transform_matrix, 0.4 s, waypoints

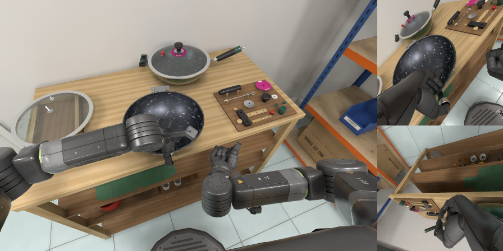R 356 -220 122, 77 -62 14, 27 12 -96, 0, tips 18 35 107, 20 54 108, 7 44 68, -10 41 61, -21 41 54. L 368 -4 90, -23 -7 -97, -96 17 22, 43, tips 16 -16 125, 21 -77 125, 4 -72 126, -12 -71 122, -27 -71 109. Base. Head -10 52. Camera 66 -14 631, 60 -11 -79, -17 -98 0
right matrix: -0.580 0.271 0.769 0.356 -0.773 0.118 -0.624 -0.220 -0.259 -0.955 0.141 0.122; gripper: 0.000; thumb: 0.018 0.035 0.107; index: 0.020 0.054 0.108; middle: 0.007 0.044 0.068; ring: -0.010 0.041 0.061; little: -0.021 0.041 0.054
left matrix: -0.151 -0.961 -0.231 0.368 -0.983 0.170 -0.066 -0.004 0.102 0.218 -0.971 0.090; gripper: 0.043; thumb: 0.016 -0.016 0.125; index: 0.021 -0.077 0.125; middle: 0.004 -0.072 0.126; ring: -0.012 -0.071 0.122; little: -0.027 -0.071 0.109
base: 0.000 0.000 0.000
head: -0.174 0.909

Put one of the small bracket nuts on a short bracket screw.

right matrix: -0.382 0.340 0.859 0.321 -0.924 -0.134 -0.358 -0.174 -0.006 -0.931 0.365 0.110; thumb: 0.017 0.038 0.106; index: 0.020 0.051 0.107
left matrix: -0.152 -0.961 -0.232 0.367 -0.983 0.171 -0.066 -0.004 0.103 0.218 -0.970 0.089; gripper: 0.028; thumb: 0.015 -0.029 0.123; index: 0.021 -0.072 0.125; middle: 0.004 -0.068 0.125; ring: -0.012 -0.070 0.122
